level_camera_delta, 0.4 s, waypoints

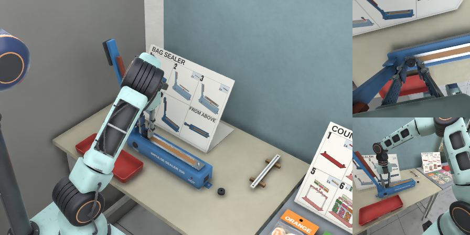R -98 1043 1240, -1 100 -3, 79 -1 -61, 29. Base. Camera 1143, 1 62 78, 100 -1 0

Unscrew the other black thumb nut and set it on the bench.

R502499502501514499505
